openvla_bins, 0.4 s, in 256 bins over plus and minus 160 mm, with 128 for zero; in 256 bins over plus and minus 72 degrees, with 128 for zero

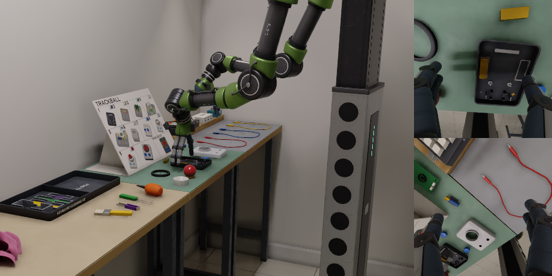R -20 -117 2428, -8 97 24, 89 -4 45, 126, tips 0 -75 146, 12 74 147, -12 74 147. L -89 71 2086, -3 97 23, 37 -20 91, 126, tips 0 74 145, 12 -73 146, -12 -74 147. Base. Camera 1379, 2 -97 -22

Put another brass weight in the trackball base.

128 128 128 128 128 128 255 128 128 128 128 128 128 128 128 128 114 119 140 130 126 143 187 128 115 128 128 142 128 128 141 128 128 128 128
